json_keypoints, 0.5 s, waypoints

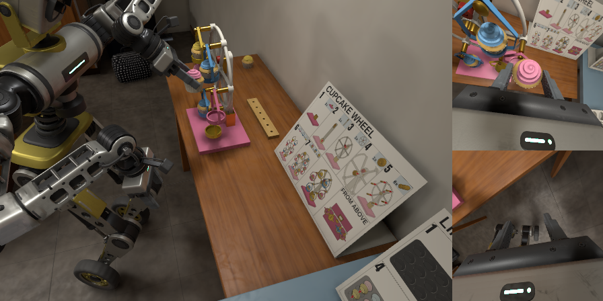R 388 -213 139, 17 18 -97, 20 -97 -14, 64. L 422 59 316, 66 22 -71, 44 -89 13, 58. Base. Camera 670 -656 768, -15 70 -70, 98 21 0
{"right": {"points": [367.3, -234.1, 255.1, 379.6, -172.2, 144.8, 396.6, -253.2, 132.9]}, "left": {"points": [341.9, 31.8, 402.0, 438.6, 24.1, 321.3, 404.6, 93.4, 311.4]}, "base": [0.0, 0.0, 0.000]}

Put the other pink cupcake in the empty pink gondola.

{"right": {"points": [367.3, -234.2, 255.0, 379.6, -172.3, 144.7, 396.5, -253.3, 132.8]}, "left": {"points": [323.7, 30.4, 302.1, 420.8, 31.1, 222.4, 391.1, 98.9, 221.2]}, "base": [0.2, -0.1, 0.000]}
